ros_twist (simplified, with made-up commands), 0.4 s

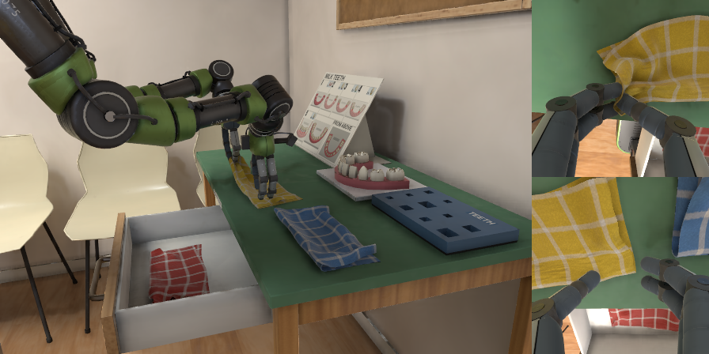R 574 67 825, 0 6 -100, 2 -100 -6, 44, tips 0 -31 145, 12 30 146, -12 30 146. L 559 298 846, 7 -1 -100, 2 -100 2, 0, tips 0 4 141, 12 -6 144, -12 -6 144. Base. Camera 333 -838 1147, 26 92 -30, 96 -28 -4

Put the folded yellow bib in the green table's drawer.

right_twist: {linear: {x: 0.005, y: 0.000, z: -0.032}, angular: {x: 0.00, y: 0.00, z: 0.00}}
right_gripper: {position: 0.043}
right_thumb: {thumb_x: 0.000, thumb_y: 0.000, thumb_z: 0.000}
right_index: {index_x: 0.000, index_y: 0.000, index_z: 0.000}
right_middle: {middle_x: 0.000, middle_y: 0.000, middle_z: 0.000}
left_twist: {linear: {x: 0.003, y: 0.004, z: -0.014}, angular: {x: 0.00, y: 0.03, z: 0.00}}
left_gripper: {position: 0.000}
left_thumb: {thumb_x: 0.000, thumb_y: 0.000, thumb_z: 0.000}
left_index: {index_x: 0.000, index_y: 0.000, index_z: 0.000}
left_middle: {middle_x: 0.000, middle_y: 0.000, middle_z: 0.000}
cmd_vel: {linear: {x: 0.000, y: 0.000}, angular: {z: 0.000}}
